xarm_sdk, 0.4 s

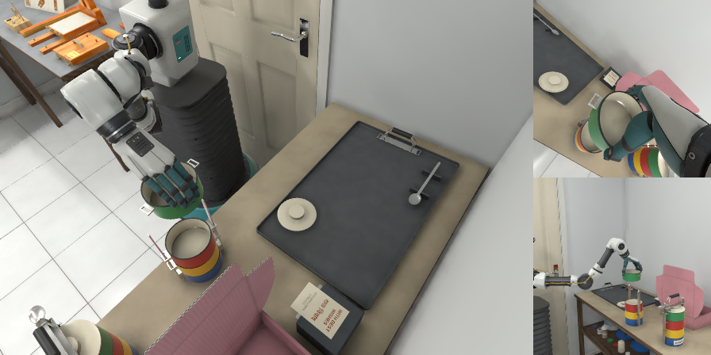R 566 -538 1124, 1 0 -100, 100 -6 1, 96, tips 15 -13 121, 21 115 118, 4 115 120, -13 112 118, -28 106 100. Base. Camera 1004 -766 1649, -39 50 -77, 84 53 -9
arm.set_servo_cartesian([566.0, -537.8, 1124.3, 179.5, 0.1, 86.8])
arm.set_gripper_position(850)
arm.move_thumb(15.2, -13.3, 121.4)
arm.move_index(21.3, 114.9, 118.2)
arm.move_middle(3.7, 115.1, 120.3)
arm.move_ring(-12.6, 112.2, 118.5)
arm.move_little(-27.9, 106.0, 100.4)
base.move(0.0, 0.0, 0.0)

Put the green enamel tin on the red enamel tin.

arm.set_servo_cartesian([563.8, -559.4, 1103.9, 179.2, 0.2, 74.3])
arm.move_thumb(14.6, 15.9, 125.5)
arm.move_index(20.6, 99.5, 123.2)
arm.move_middle(4.6, 105.2, 122.2)
arm.move_ring(-11.5, 106.6, 120.3)
base.move(0.2, 0.0, 0.0)
